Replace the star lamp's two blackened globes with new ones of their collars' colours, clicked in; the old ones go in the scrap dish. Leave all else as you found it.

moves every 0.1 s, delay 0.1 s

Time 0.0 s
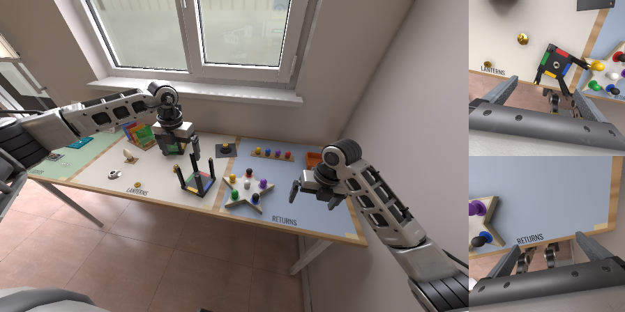C543 R564619320500600500598500480110e593591259 L456599354500600500598500480110e405546304

hold
B502500504
B506500516
B512500532
R499500501 L499501501 B518501547
L498501500 B523501559
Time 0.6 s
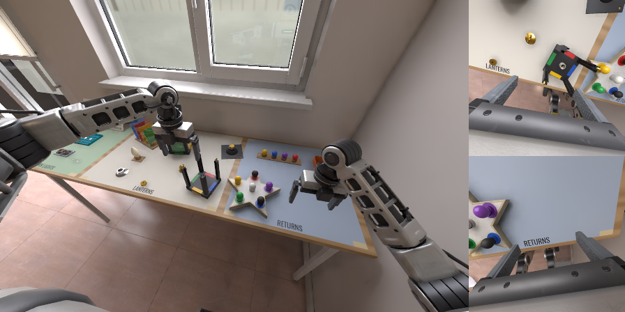C543 R564619320500600500598500480110e593591256 L456599355500600500598500480110e406546305

R499500501 B526502567
B527502571
R499500500 B527502570
B526501566
B523501558
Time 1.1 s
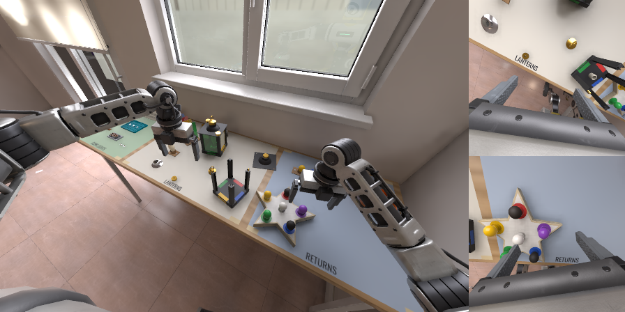C543 R564619320500600500598500480110e593591255 L456599354500600500598500480110e406546305

B518501547
B512501533
R501500499 L501499500 B506500517
hold
R502500499 L502499500
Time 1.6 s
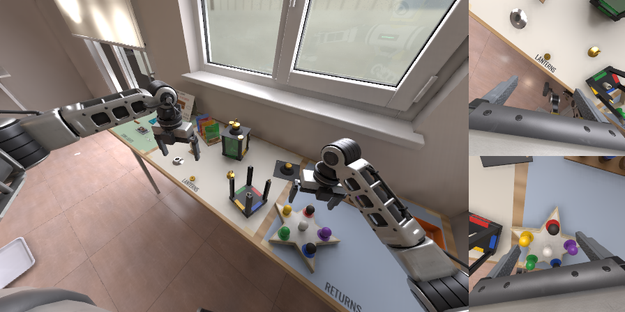C543 R564619320500600500598500480110e593591259 L456599354500600500598500480110e405546304

hold
hold
hold
hold
R499494494500494500460e508495499 L510498495500499498460
R497489488500487500460e516490498 L521496490500498495460
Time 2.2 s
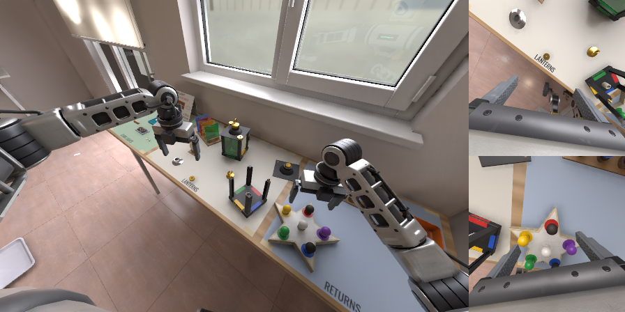C543 R564619319500600500598500481109e593591259 L457599354500600500598500480110e405546304

R497486484500483500460e520487498 L535494484500497493460
R497485482500482500471e520486498 L544492480500496491460
R497485482500482500500e520485497 L549491478500496489460
R496487481500482500500e519484497 L550491477501496489461
R495489480500482500500e518484497 L550492477500495489500
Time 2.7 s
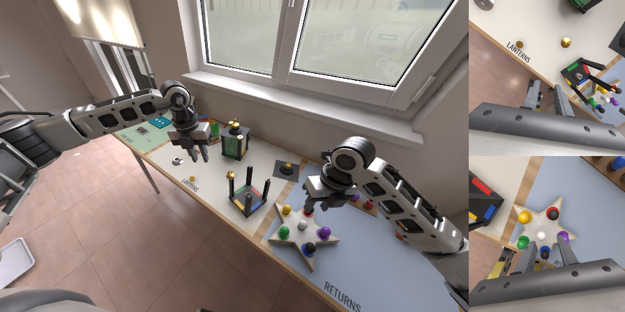C543 R563611310500600501599500512041e603584257 L478595345516599501598484486013e408548306

R495490479499482500500e518484496 L551494477500495489500
R496494478499482500500e517485494 L551498477500496488500
R496499478500482500500e516486493 L550502477500496488500
R495505478500482501500e515487491 L549506477500496489500
R495510480500482501500e512489491 L549510478501496489500
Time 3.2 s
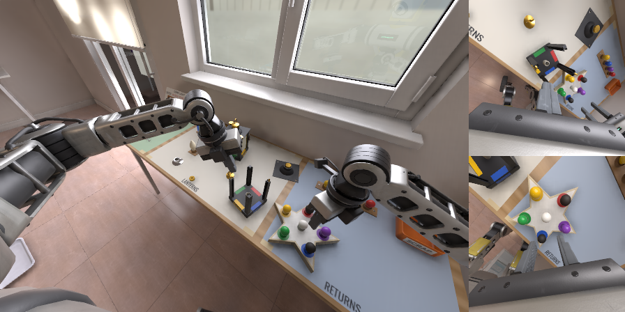C543 R560608299500600501589499545041e612576255 L505594332536593504593465494000e416553310

R496516483499482500500e509494491 L549514478501495489500
R498519487500482500500 L548517479500495489500
R499522492500482500500 L547518479500496489500
R499523495500482500500 L546520479500496488500
R499521498500486500500 L545521480501496488500
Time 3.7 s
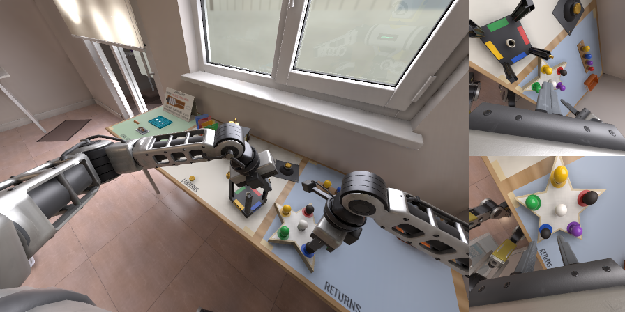C543 R558618291500600500569500572041e616573250 L531602321553584508585447501000e429563312

R500518499500491500500 L543523481501495489500
R500511500 L535530485500495489500
L525538489500496490500
R500500500500500500500 L512535495501497493500
R500500500 L504526499501498496500
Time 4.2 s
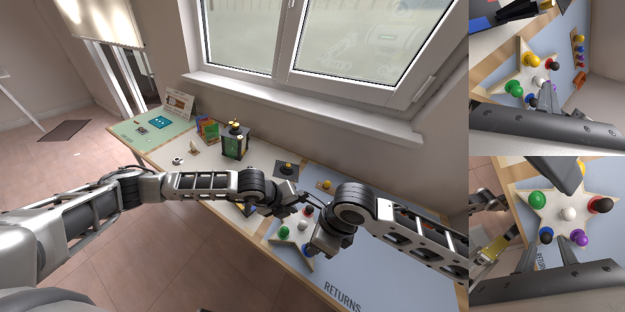C543 R558624291500600500561500580041e616575248 L550618312568573512572431507000e440579306

L500514501
hold
L499501501500500500500
hold
L499500500
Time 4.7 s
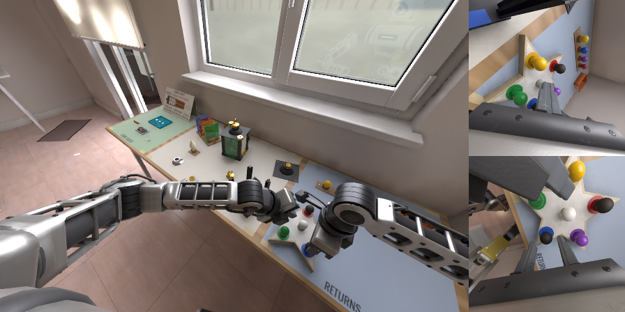C543 R558624291500600500561500580041e616575248 L550623312569571514571430508000e440583302

hold
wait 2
R500505500 L500512500
R500510500 L500524500
R499513499 L500528499
R499514499 L500524500
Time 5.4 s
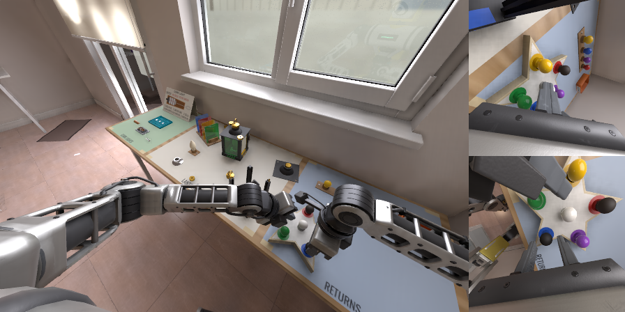C543 R558626291500600500561500580041e616575247 L550628312569571514571430508000e440585301

R500513500 L499520500
R500511500 L499515500
R500507500 L500511500
R500505500 L499515500
hold
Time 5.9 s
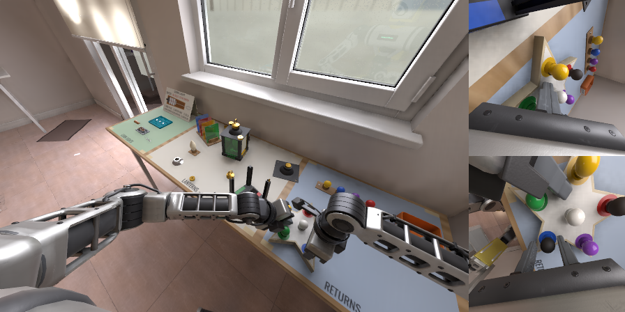C543 R558633291500600500561500580041e615577247 L551635313571569514569428507000e441587299

hold
R501500501500500500460
R501500501
hold
hold
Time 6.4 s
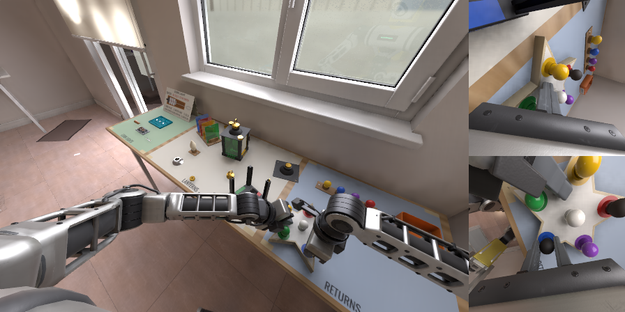C543 R558633291500600500561500579026e615577246 L551635313571569514568427507000e441587299

hold
R501499499
R502497498
R502494497
R503495497
R502493497
R502491499
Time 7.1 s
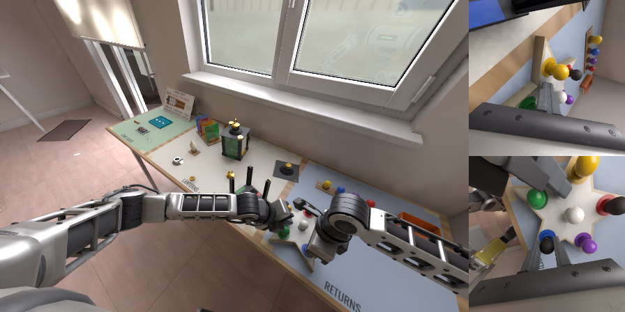C543 R559631290500600501561499580026e616577246 L551635313571569514568427507000e441587299

R502485501
R505479505
R516479515
R530483526
R540491530498500500500
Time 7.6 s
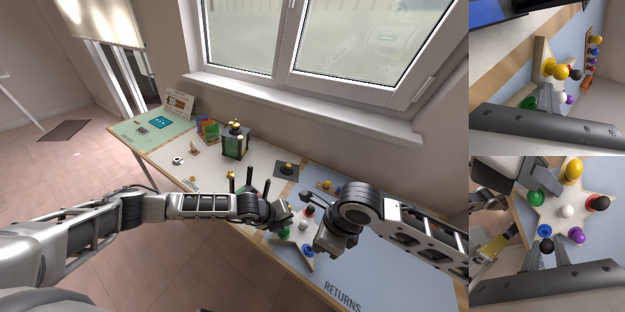C543 R562622292500600501561499580026e618573247 L551635313571569514568427507000e441587299

R545498530497500500500
R549501525497500499500
R552501519497500499500
R554502512496500499500
R555502507496500499500
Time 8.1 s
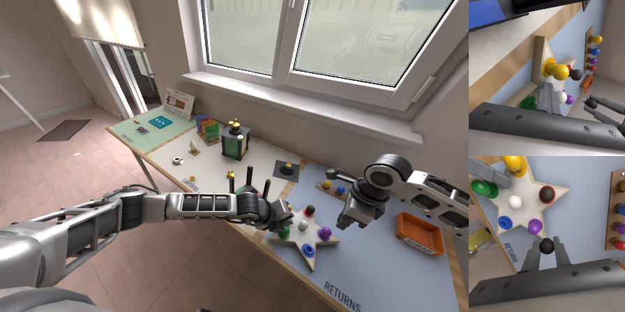C543 R586620306501600496561503579026e622566246 L551635313571569514569428507000e441587299

R556503504496500499500
R556503504496500500500
R555502504496500499500
R555502504496500499500
R556503503496500499500
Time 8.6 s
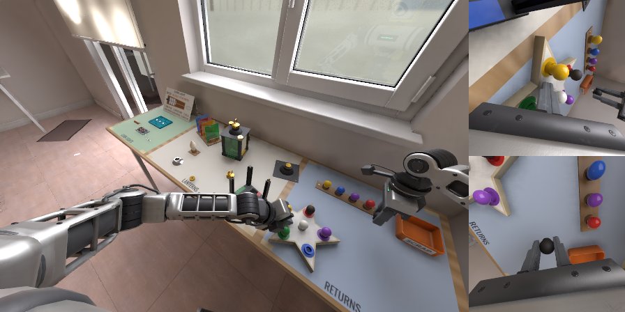C543 R615621308501599488561509579026e625561244 L551635313571569514569428507000e440587299

R555503503496500499500
R554505504496500499500
R551509504496500499500
R537513503
R521515502498499499500
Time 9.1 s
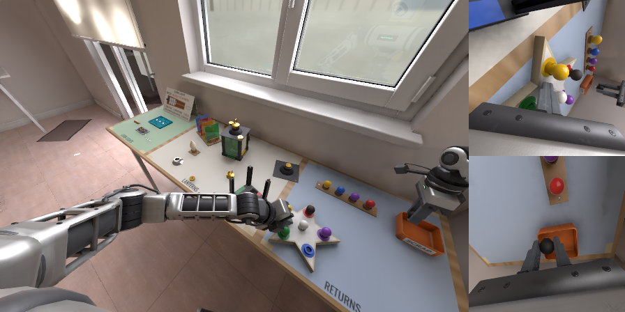C543 R644623310501598481561514578026e623560252 L551635313571569514569428507000e440587299

R509511502499499499500
hold
hold
R501502500
hold
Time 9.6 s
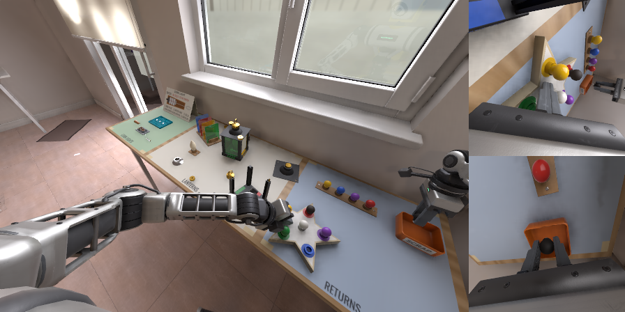C543 R650626310503598480561515578026e620560256 L551635313571569514569428507000e441587299

hold
R501502502
R501503502
hold
R501502501
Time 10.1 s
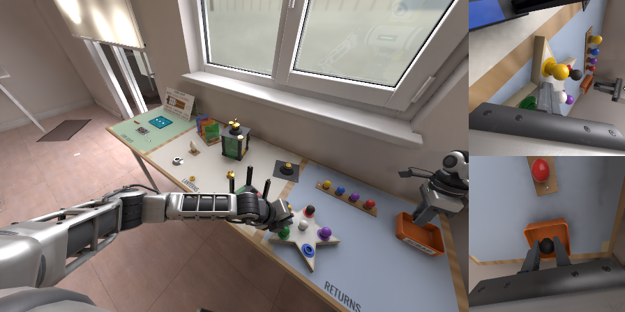C543 R650627310503598480561515578026e620560257 L551635313571569514569428507000e441587299

hold
hold
R501511499
R501522497
R502526495
R502522496
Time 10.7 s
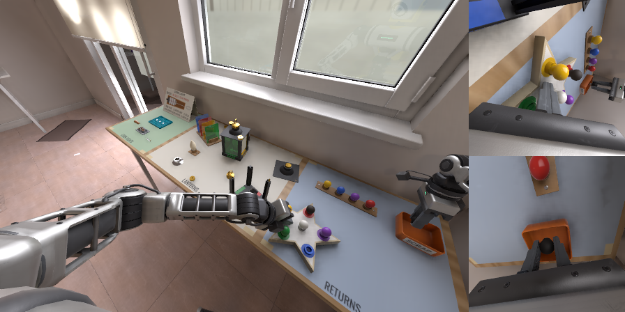C543 R650631309503598479561515578026e619562257 L551635313571569514569428507000e441587299

R501517497
R501511499500500500510
hold
R500501501
R500492503
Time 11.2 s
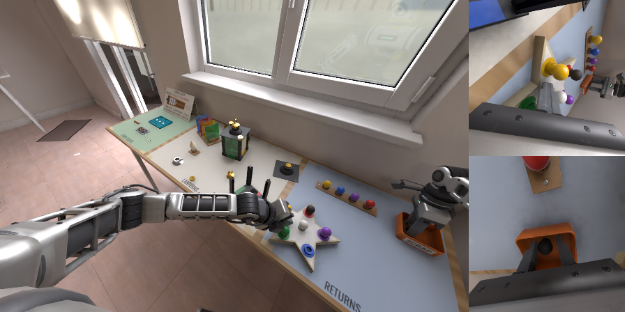C543 R650638308503598479561515578036e618565257 L551635313571569514569428507000e441587299

R499482506
R494472513502500500500
R486468520504500500505e508486498
R475479528505500501500
R466494533505500501500
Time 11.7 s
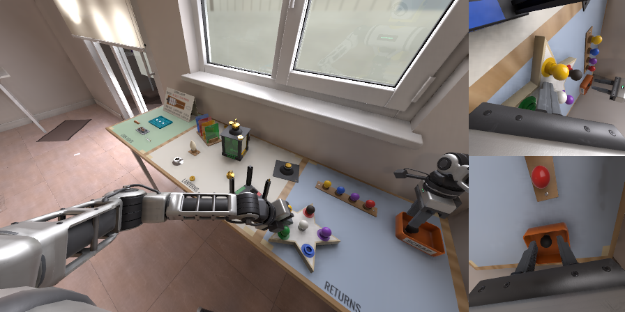C543 R647627313503598483561512578041e620561256 L551635313571569514569428507000e441587299

R460503536505500501500
R460503536505500501500
R460503535505500501500
R460503535505500501500
R461504535505500501500
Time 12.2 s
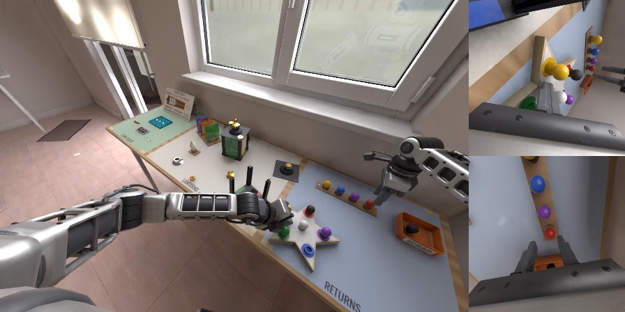C543 R627626330502600492561505579041e614563264 L551635313571569514569428507000e441587299

R464505533505500501500
R473508524504500501500
R484511515503500501500
R494509507
hold
